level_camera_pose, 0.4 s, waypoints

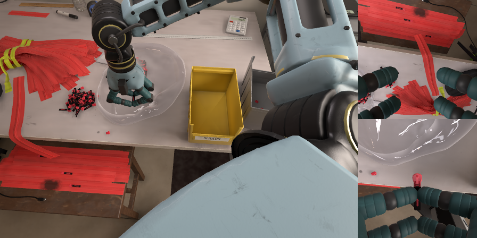R -121 416 314, -1 100 -2, 100 1 4, 0, tips 19 -7 109, 19 7 109, -19 6 109, -19 -6 109. L -468 310 139, -8 96 27, -99 -5 -15, 36, tips 19 26 110, 19 -26 111, -19 -26 110, -19 26 110. Camera 563, 1 85 53, 100 -1 0
R470604329499600498600501504000t500500500i500500500m500500500r500500500 L383578285492596527401495485036t500500500i500500500m500500500r500500500

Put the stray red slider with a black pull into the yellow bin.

R513605333500600499600500495000t500502499i500497498m500497499r500503498
